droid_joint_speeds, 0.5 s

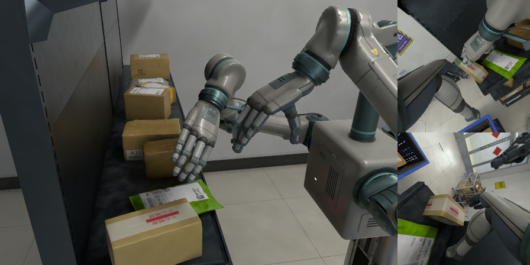R joints 98 10 127 83 44 99 125, 538 120 175, 55 -1 -83, 7 100 3, 93, tips 15 -18 118, 21 112 115, 4 113 118, -13 114 115, -28 109 93. L joints 152 56 88 101 -23 -133 96, 397 201 263, 0 0 -100, -100 0 0, 93, tips 15 10 122, 21 -103 119, 4 -105 123, -13 -106 119, -28 -102 98. Torso joints 767. Camera 593 724 534, -12 -90 -43, -99 13 0

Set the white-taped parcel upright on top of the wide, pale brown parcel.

[-0.01, -0.39, -0.07, -0.63, 0.25, -0.28, -0.78, 0.00, 0.000, 0.000, 0.000, 0.000, 0.000, 0.000, 0.000, 0.000, 0.000, 0.000, 0.000, 0.000, 0.000, 0.000, 0.000, 0.00, 0.00, 0.00, 0.00, 0.00, 0.00, 0.00, 0.00, 0.000, 0.000, 0.000, 0.000, 0.000, 0.000, 0.000, 0.000, 0.000, 0.000, 0.000, 0.000, 0.000, 0.000, 0.000, 0.000]
